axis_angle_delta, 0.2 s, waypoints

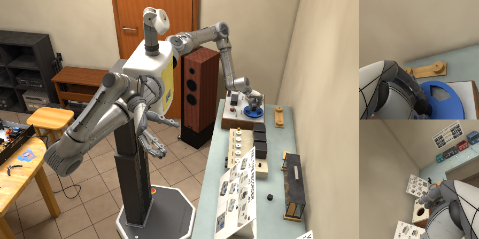R 257 -532 669, 92 -9 -39, -16 -97 -16, 104, tips 9 -10 133, 25 112 135, 7 113 135, -11 113 131. L 574 441 146, 0 0 -100, -83 -56 0, 18, tips 15 -30 134, 26 -66 135, 6 -64 135, -11 -47 60. Base. Camera 444 -1246 1305, -17 78 -61, 98 20 -1

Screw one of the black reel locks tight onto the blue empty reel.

right position: 0.0 0.1 0.0; thumb: 0.0 0.0 0.0
left position: 0.2 0.0 -0.1; rotation: -0.02 0.00 -1.00 26.5; gripper: 0.4; thumb: -0.2 -2.0 -0.6; index: -0.1 0.9 -0.3; middle: 0.0 0.6 -0.3; ring: 0.0 0.1 0.0
base: 0.0 0.0 0.0
